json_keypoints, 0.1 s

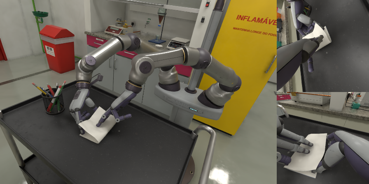R 696 -250 860, -9 50 -86, 99 11 -4, 63, tips 20 -6 137, 28 111 138, 6 36 99, -11 31 88. L 637 -99 899, 13 47 -87, -48 80 36, 34, tips 61 -114 82, 34 -160 104, 5 -170 111, -10 -25 88. Camera 1031 157 1340, -75 -42 -51, -54 83 11
{"right": {"points": [706.9, -309.0, 963.8, 655.0, -254.0, 861.9, 737.5, -245.1, 858.5], "thumb": [20.5, -5.9, 137.0], "index": [28.0, 111.1, 138.1], "middle": [5.5, 36.3, 98.6], "ring": [-10.9, 30.5, 87.9]}, "left": {"points": [620.6, -155.1, 1003.8, 623.8, -77.2, 908.7, 649.6, -120.4, 889.4], "thumb": [61.2, -114.4, 81.7], "index": [33.6, -159.8, 104.4], "middle": [5.5, -169.8, 110.7], "ring": [-10.4, -24.9, 88.2]}}

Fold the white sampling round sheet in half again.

{"right": {"points": [706.9, -308.4, 960.2, 654.9, -253.6, 858.3, 736.5, -244.8, 854.5], "thumb": [19.0, -4.5, 137.3], "index": [28.2, 111.4, 137.6], "middle": [5.5, 36.2, 98.3], "ring": [-10.9, 30.6, 88.0]}, "left": {"points": [620.6, -156.8, 1001.7, 624.2, -78.2, 907.1, 650.0, -121.3, 887.7], "thumb": [62.2, -114.7, 81.1], "index": [33.4, -160.2, 104.5], "middle": [5.5, -170.4, 110.3], "ring": [-10.2, -24.9, 88.1]}}
